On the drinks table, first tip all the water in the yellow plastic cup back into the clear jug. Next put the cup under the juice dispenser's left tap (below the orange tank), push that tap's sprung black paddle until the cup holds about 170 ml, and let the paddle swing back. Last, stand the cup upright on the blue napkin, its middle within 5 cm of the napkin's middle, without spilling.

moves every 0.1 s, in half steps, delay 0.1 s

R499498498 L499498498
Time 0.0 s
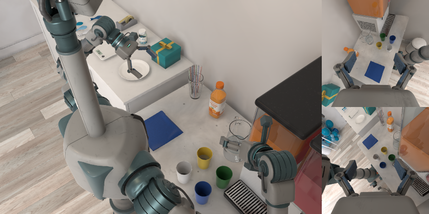C548 R551692385478563575595531501096e559724299 L482690472571563469446520418096e391713506

B498504500
B492514500
B484527500
L481498507 B478538500
B474546501
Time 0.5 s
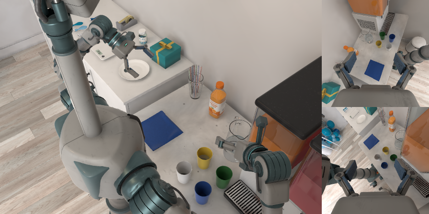C548 R546693387478562575595532502096e553724302 L477690473571564469446520418096e385713508

B471550501
R490494511 B471549501
B474544500
B479534500
B486522501
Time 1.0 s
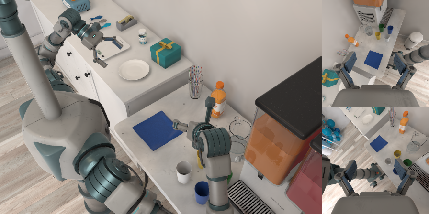C548 R514692404479563574595530502096e527724316 L445691491572562469447519418096e358714521

B493510501
B498506500
B500514500
B500529500
B499544500
